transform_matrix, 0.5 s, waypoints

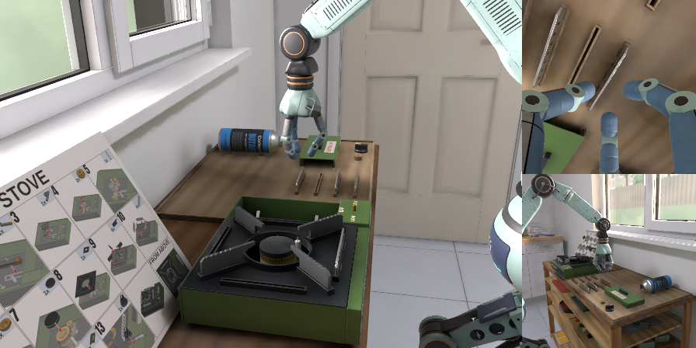R 469 -91 102, 0 1 -100, 100 0 0, 32, tips 0 -24 146, 21 12 147, -21 12 147. Base. Camera 293 1041 497, 22 -90 -37, -97 -22 -3
matrix: 0.001 1.000 -0.004 0.469 1.000 0.000 0.013 -0.091 0.013 -0.004 -1.000 0.102; gripper: 0.032; thumb: 0.000 -0.024 0.146; index: 0.021 0.012 0.147; middle: -0.021 0.012 0.147
base: 0.000 0.000 0.000

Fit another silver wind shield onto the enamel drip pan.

matrix: 0.018 1.000 -0.023 0.473 1.000 -0.018 -0.004 -0.106 -0.005 -0.023 -1.000 0.067; middle: -0.020 0.012 0.147
base: 0.000 -0.001 0.000
